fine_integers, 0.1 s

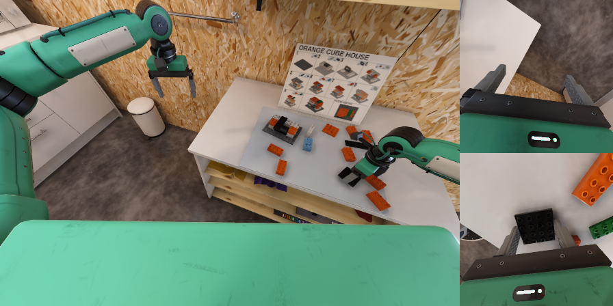R 401 -471 29, 0 0 -100, 60 -80 0, 63. L 621 198 235, 0 0 -100, 0 100 0, 110. Base. Camera 127 -1 573, 57 1 -82, 1 -100 0
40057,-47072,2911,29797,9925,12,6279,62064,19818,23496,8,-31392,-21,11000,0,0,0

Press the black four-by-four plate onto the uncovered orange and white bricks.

41397,-46034,5608,29675,10318,8,5281,62013,19859,23531,9,-31394,-1,11000,1,-2,1
